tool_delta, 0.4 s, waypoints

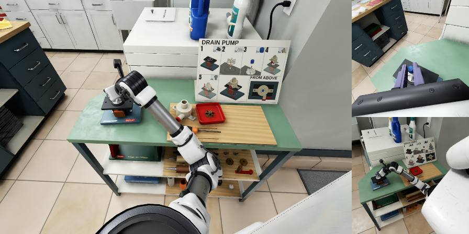R -256 439 540, -57 59 57, 71 1 70, 15. Base. Head -24 48. Camera 590, 0 74 67, 100 0 0

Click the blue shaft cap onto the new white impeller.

R496501504500500499485 B500500500
